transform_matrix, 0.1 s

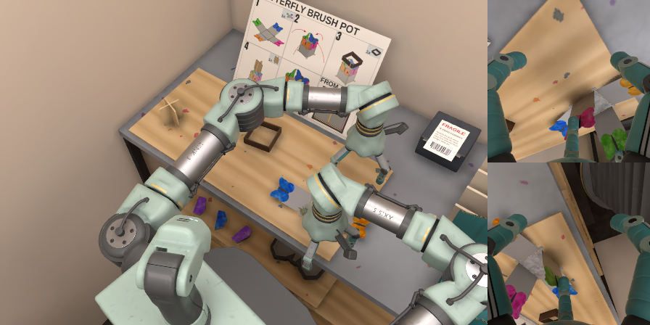R 371 7 85, 0 0 -100, -69 72 0, 115, tips 0 -63 147, 54 31 147, -66 28 145. L 599 82 85, 0 1 -100, 1 -100 -1, 118, tips 0 63 147, 54 -32 146, -69 -31 144. Base. Camera -27 -249 1068, 36 45 -82, 73 -69 -6
right matrix: -0.721 -0.693 0.001 0.371 -0.693 0.721 0.001 0.007 -0.001 0.000 -1.000 0.085; gripper: 0.115; thumb: 0.000 -0.063 0.147; index: 0.054 0.031 0.147; middle: -0.066 0.028 0.145
left matrix: 1.000 0.006 -0.001 0.599 0.006 -1.000 0.007 0.082 -0.001 -0.007 -1.000 0.085; gripper: 0.118; thumb: 0.000 0.063 0.147; index: 0.054 -0.032 0.146; middle: -0.069 -0.031 0.144
base: 0.000 0.000 0.000

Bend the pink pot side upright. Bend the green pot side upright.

right matrix: -0.726 -0.688 0.002 0.372 -0.688 0.726 -0.003 0.008 0.000 -0.004 -1.000 0.085; gripper: 0.117; thumb: 0.000 -0.063 0.146; middle: -0.069 0.025 0.144
left matrix: 1.000 0.011 0.000 0.597 0.011 -1.000 0.003 0.082 0.000 -0.003 -1.000 0.085; gripper: 0.119; index: 0.055 -0.032 0.146; middle: -0.071 -0.027 0.144
